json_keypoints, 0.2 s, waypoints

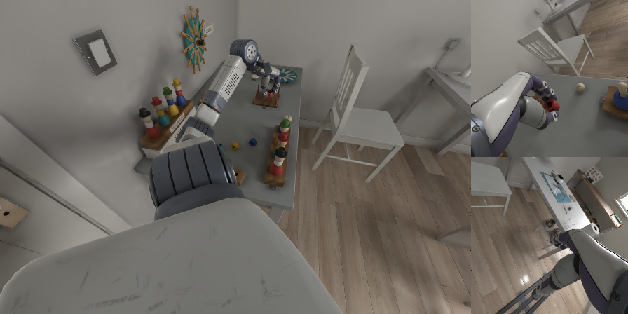R 622 66 1113, 0 0 -100, 100 0 0, 96, tips 15 -12 123, 21 106 124, 4 106 125, -13 107 122, -28 104 102. L 450 694 926, 15 5 -99, -96 -23 -16, 19, tips 15 -28 124, 24 -61 126, 6 -63 125, -10 -43 55, -22 -42 51. Base. Head 71 48. Camera 76 74 1309, 22 63 -75, 94 -33 0
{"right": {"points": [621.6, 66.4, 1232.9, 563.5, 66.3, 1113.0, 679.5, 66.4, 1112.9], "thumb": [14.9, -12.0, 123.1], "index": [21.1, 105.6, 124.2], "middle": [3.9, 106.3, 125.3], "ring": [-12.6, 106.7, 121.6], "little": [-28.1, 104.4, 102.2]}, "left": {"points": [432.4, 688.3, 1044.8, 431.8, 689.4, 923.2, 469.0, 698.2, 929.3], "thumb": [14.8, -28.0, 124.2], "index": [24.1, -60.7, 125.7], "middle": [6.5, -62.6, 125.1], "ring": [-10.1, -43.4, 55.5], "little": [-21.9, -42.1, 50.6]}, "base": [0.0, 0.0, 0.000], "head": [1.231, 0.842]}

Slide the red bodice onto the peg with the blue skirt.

{"right": {"points": [621.4, 66.4, 1232.9, 563.5, 66.4, 1112.9, 679.5, 66.5, 1113.0]}, "left": {"points": [438.1, 633.3, 1052.8, 444.5, 634.1, 932.4, 468.1, 635.9, 936.1], "thumb": [16.7, -45.3, 119.4], "index": [22.3, -51.0, 122.6], "middle": [6.1, -55.0, 122.2], "ring": [-10.2, -43.7, 55.3], "little": [-21.5, -42.1, 50.5]}, "base": [0.2, -0.1, 0.000]}
